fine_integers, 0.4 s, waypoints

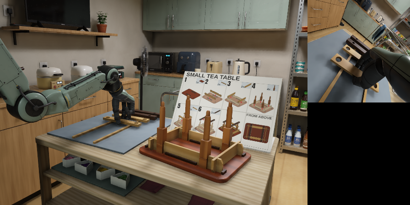R 698 -149 31, 0 0 -100, 99 -11 0, 29, tips 19 31 149, 31 80 150, 8 79 150, -13 48 79. Base. Camera -320 -729 381, 90 37 -22, 38 -92 2
69809,-14918,3076,-23356,-21006,-14,2934,1946,3084,14868,3112,7959,14984,807,7896,15018,-1326,4819,7948,0,0,0

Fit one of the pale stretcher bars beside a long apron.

69816,-14922,3369,-23356,-21007,-14,1245,2062,4659,14475,3007,7351,14797,818,7189,14672,-1325,4826,7326,7,2,-1
